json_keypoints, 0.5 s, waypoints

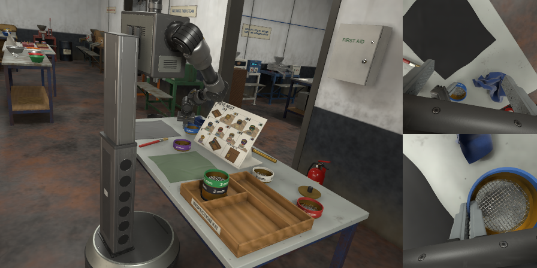R 413 166 45, 27 38 -88, 81 -58 0, 4. L 320 380 323, 0 -1 -100, 87 50 -1, 110. Base. Camera -649 -1288 654, 60 72 -34, 79 -60 12
{"right": {"points": [380.4, 120.1, 151.1, 403.0, 173.2, 45.2, 422.7, 159.2, 45.1]}, "left": {"points": [320.3, 380.9, 442.9, 376.3, 412.6, 322.6, 263.6, 347.8, 323.3]}, "base": [0.0, 0.0, 0.000]}

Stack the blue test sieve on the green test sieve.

{"right": {"points": [330.2, 100.1, 242.9, 354.3, 151.8, 136.9, 370.6, 140.3, 136.8]}, "left": {"points": [320.0, 380.4, 443.2, 376.0, 412.1, 322.9, 263.3, 347.3, 323.5]}}
